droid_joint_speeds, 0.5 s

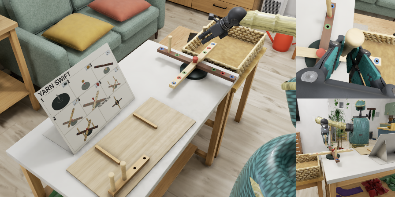R joints 123 62 58 95 93 47 19, 894 -429 179, 63 17 -76, 25 -97 -1, 16. Torso joints 493. Base. Camera -99 581 1051, 61 -41 -68, -55 -83 1

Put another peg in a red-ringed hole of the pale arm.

[-0.11, -0.04, 0.00, -0.33, 0.15, -0.05, -0.27, 0.93, 0.000, 0.000, 0.000, 0.000]
